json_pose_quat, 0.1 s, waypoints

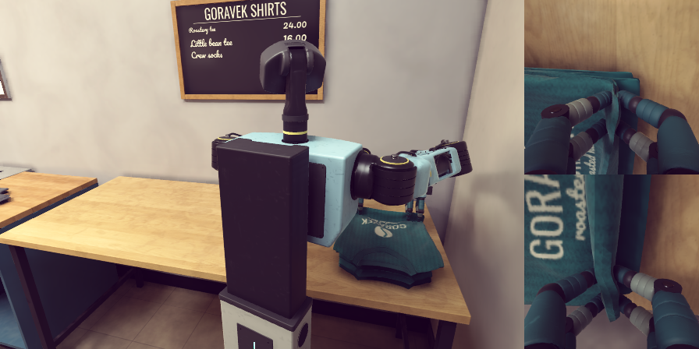R 566 -241 86, -17 -4 -98, 96 24 -17, 2, tips 18 -12 129, 19 6 128, -19 8 129, -19 -11 130. L 516 -37 86, -18 -4 -98, 95 24 -18, 1, tips 19 12 128, 19 -6 127, -19 -9 129, -19 8 128. Base. Camera -666 -364 668, 79 51 -34, 53 -85 -3
{"right": {"position": [0.566, -0.241, 0.086], "rotation": [0.054, -0.614, -0.784, 0.069], "gripper": 0.002, "thumb": [0.018, -0.012, 0.129], "index": [0.019, 0.006, 0.128], "middle": [-0.019, 0.008, 0.129], "ring": [-0.019, -0.011, 0.130]}, "left": {"position": [0.516, -0.037, 0.086], "rotation": [0.057, -0.614, -0.784, 0.072], "gripper": 0.001, "thumb": [0.019, 0.012, 0.128], "index": [0.019, -0.006, 0.127], "middle": [-0.019, -0.009, 0.129], "ring": [-0.019, 0.008, 0.128]}, "base": [0.000, 0.000, 0.000]}

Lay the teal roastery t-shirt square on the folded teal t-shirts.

{"right": {"position": [0.572, -0.239, 0.081], "rotation": [0.053, -0.614, -0.784, 0.068], "gripper": 0.000, "thumb": [0.019, 0.011, 0.116], "index": [0.019, -0.025, 0.105], "middle": [-0.019, -0.025, 0.104], "ring": [-0.019, 0.026, 0.104]}, "left": {"position": [0.523, -0.035, 0.081], "rotation": [0.056, -0.615, -0.783, 0.072], "gripper": 0.000, "thumb": [0.018, -0.010, 0.116], "index": [0.019, 0.024, 0.105], "middle": [-0.019, 0.024, 0.105], "ring": [-0.019, -0.024, 0.105]}, "base": [0.000, 0.000, 0.001]}
